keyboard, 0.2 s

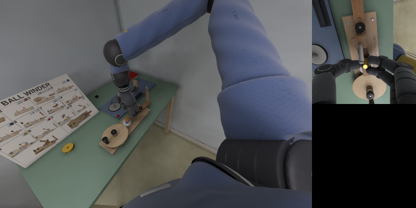R -160 494 418, -1 100 -1, 73 0 -68, 12, tips 0 -18 158, 15 17 159, -15 16 159. Base. Camera 577, 0 70 71, 100 0 0

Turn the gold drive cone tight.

> e21 x12 thumb 0 -2 2 index 0 2 1 middle 0 2 1
